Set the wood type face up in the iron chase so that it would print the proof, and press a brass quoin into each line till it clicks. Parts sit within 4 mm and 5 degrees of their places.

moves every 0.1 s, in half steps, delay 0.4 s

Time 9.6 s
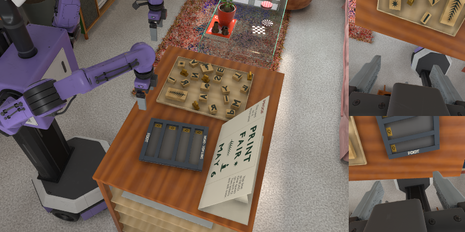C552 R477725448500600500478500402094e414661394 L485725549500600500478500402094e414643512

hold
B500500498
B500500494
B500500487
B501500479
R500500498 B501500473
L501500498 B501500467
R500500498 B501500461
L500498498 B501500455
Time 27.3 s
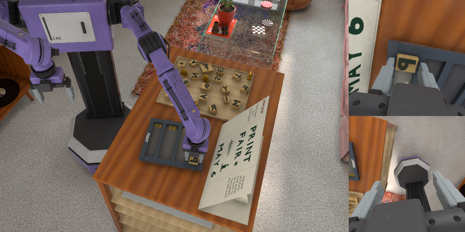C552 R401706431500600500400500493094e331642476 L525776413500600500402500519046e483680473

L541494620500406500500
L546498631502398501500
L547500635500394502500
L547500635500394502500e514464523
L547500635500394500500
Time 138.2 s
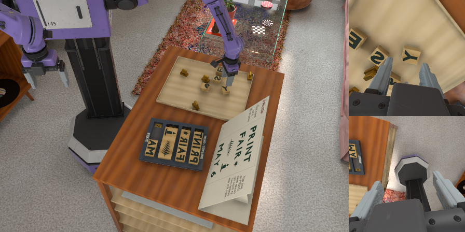C552 R401688431500600500400500493094e331624476 L569771515500600500521500402052e524647531

L500542500
L500530500
L500518498
hold
L500502500500500498460
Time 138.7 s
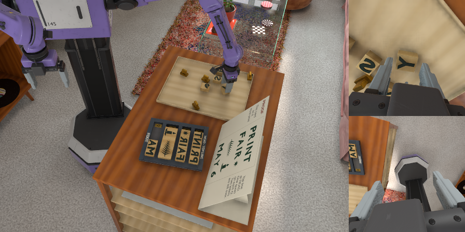C552 R401688431500600500400500493094e331624476 L569781513500600500518500402052e526656530

L500500500500500498460
L500500500500500500460
L500500500500500500490
L500496500500500500490
L500470500500500500490
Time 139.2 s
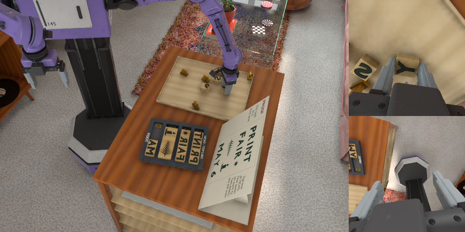C552 R401688431500600500400500493094e331624476 L569783513500600500518500402039e526658530

L498444499500502500500
L488434493500508500500
L475442481500516500500
L454460464500528502500
L435474444500542502500
L412488425500558502500
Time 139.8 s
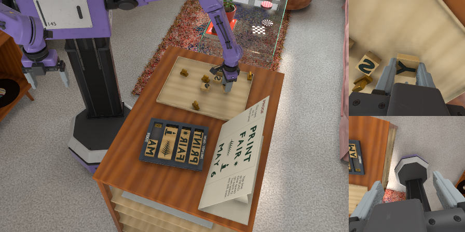C552 R401688431500600500400500493094e331624476 L569776513501600500517500401039e525651529

L394494410500570500500
L382498403500576500500
L377498400500578500500
L377500400500578500500e463484431
L379500400500578502500
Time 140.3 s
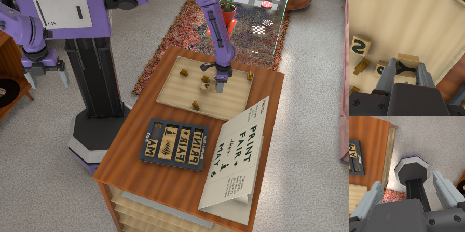C552 R401688431500600500400500493094e331624476 L554770500500600500482500402039e520642522

L379500400500578502500
L381498399500578502500
L381498399501578498500
L379500402501578496500
L379500400502578493500
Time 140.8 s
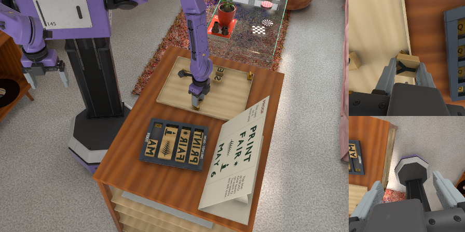C552 R401688431500600500400500493094e331624476 L527770478500600500429501429039e510638506

L381500401502576493500
L389502408501572494500
L401508415501566494500e436518450
L422514434498552492500e445522458
L445518452498538492500e453522466
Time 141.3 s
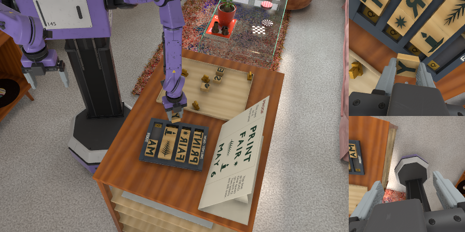C552 R401688431500600500400500493094e331624476 L500770456505600501402505482039e493638487

L469514473
L487506487500510498500
hold
hold
hold
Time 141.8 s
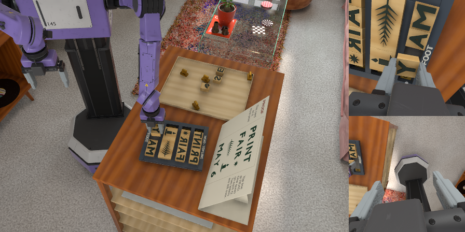C552 R401688431500600500400500493094e331624476 L484773442510599498402510519039e481642478

L500512502
L499524502
L499530502
L496526501
L494518501499500502500
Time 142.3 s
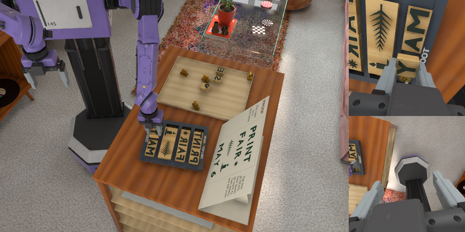C552 R401688431500600500400500493094e331624476 L484774441510599498403510520039e481643478

L494514501499500504500
L497514497501500512500
L501518494505500519500
L502516493504500517500
L501510496502500510510
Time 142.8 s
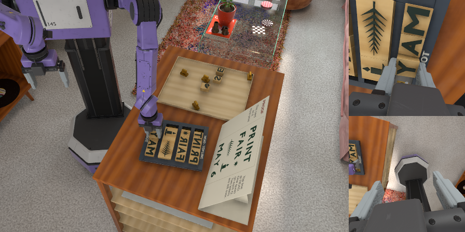C552 R401688431500600500400500493094e331624476 L483779442510600498403510520039e480647476

L501502498499500502507
L500500498
hold
L500496500500500500500
L500478502
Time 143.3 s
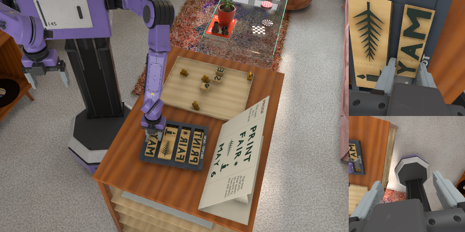C552 R401688431500600500400500493094e331624476 L483782441500600500402500520047e490652479

L503458503
L507446513500506500500
L517448527500514500505
L535460549500528500500
L554474569502540500500
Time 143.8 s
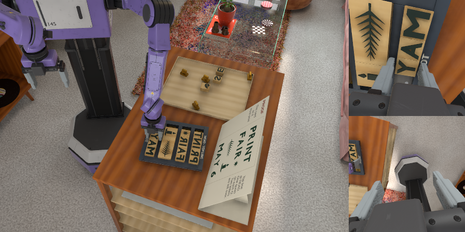C552 R401688431500600500400500493094e331624476 L483779441500600500402500520046e490649480

L574488593502552500500
L587496611502562500500e578484586
L592498624500568500500e585490603
L593500628500572500500
L593500628500572500500
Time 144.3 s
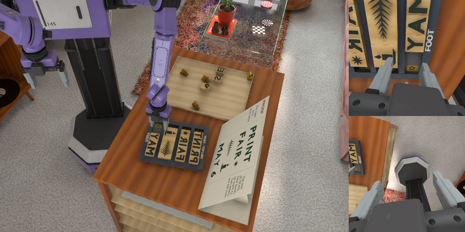C552 R401688431500600500400500493094e331624476 L490770450500600500408500538051e496642487

L595502627502572500500
L593502628502572500500e538494604
L595502627501572498500e518486582
L597500627501572498500e508484568
L598500624501570498500e507490570
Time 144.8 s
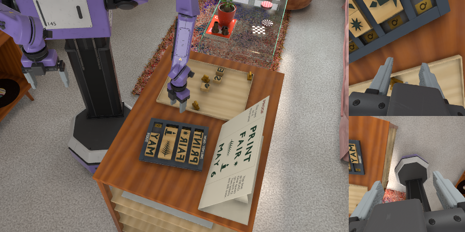C552 R401688431500600500400500493094e331624476 L513770479500600499444501583051e516639516

L590498618501566498500e504494559
L579500606501558498500e500494535
L564498585501548498500e497494513
L550498562501536498500e499498502
L529498534500522500500
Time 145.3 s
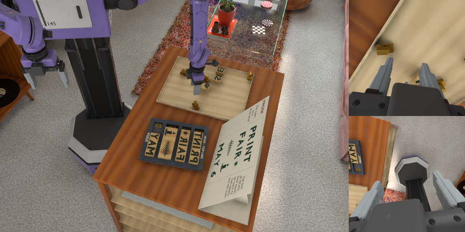C552 R401688431500600500400500493094e331624476 L534770507500600500494500600051e520637533

L514498515
L503500505500504500500
hold
hold
hold
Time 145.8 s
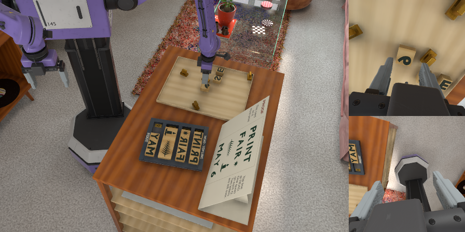C552 R401688431500600500400500493094e331624476 L544770519500600500519500598051e519636536

hold
L498500499
hold
hold
hold
L502528493500506500500
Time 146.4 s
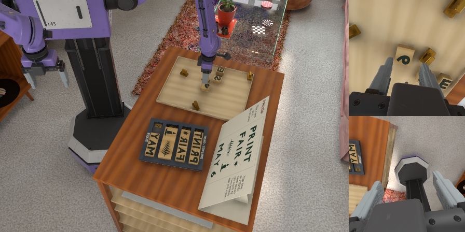C552 R401688431500600500400500493094e331624476 L544770520500600500520500598051e519636536

L506556490500512500500
L506570490500512500500
L505562495
L501540498
L500520500
L498506500
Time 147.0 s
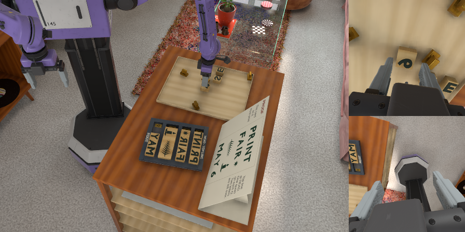C552 R401688431500600500400500493094e331624476 L544778518500600500525500597051e523643534

L498502500500500500460
L500502500500500500460
L500502500500500500460
L500500500500500500490
L500496500500500500490
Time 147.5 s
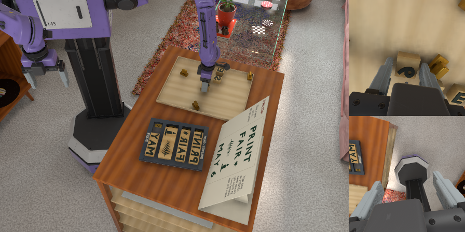C552 R401688431500600500400500493094e331624476 L544783518500600500526500597046e524648533

L500472500500500500490
L498446499
L489436490500492500500
L478442479500484500500
L460458454500468500500
L442472430500452500500
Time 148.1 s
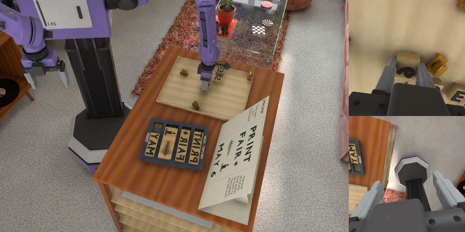C552 R401688431500600500400500493094e331624476 L544781518500600500526500597039e524647533

L419486404500436502500
L401494388500424502500
L391500380500416502500
L386500377500414500500
L385500376496414499500
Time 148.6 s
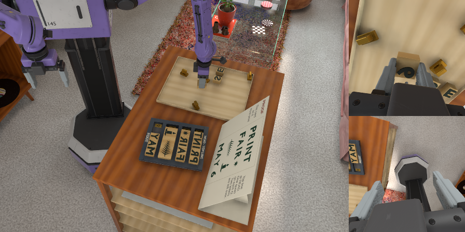C552 R401688431500600500400500493094e331624476 L535770507501600500498500600039e516635522

L387500375493414498500
L389500375493414496500
L394500376493414496500
L399502382494418493500
L409506395494426493500e356524434
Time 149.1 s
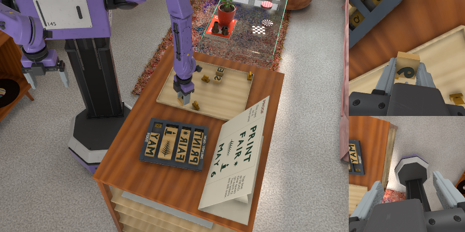C552 R401688431500600500400500493094e331624476 L510770480502600499438502578039e497633493

L426512417494442493500e375530450
L447518441494460493500
L471514466497478497500
hold
hold
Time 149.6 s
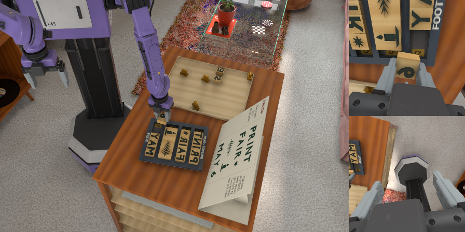C552 R401688431500600500400500493094e331624476 L489772455508600498405509530039e466637476

hold
hold
L500512500
L498524500
L498528500
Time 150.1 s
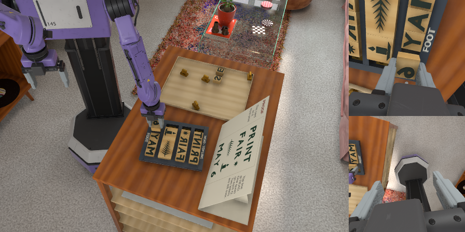C552 R401688431500600500400500493094e331624476 L485773451510599498403510520039e460640474

L496524501
L494518501
L494514501501500504500
L495516497501500512500
L501518494503500520500
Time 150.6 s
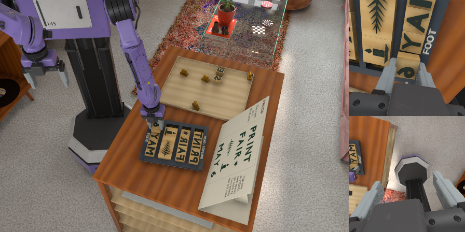C552 R401688431500600500400500493094e331624476 L485778451510599498403510520039e461644473

L501516494502500518500
L501510498502500510510
L500502498500500502507
hold
hold
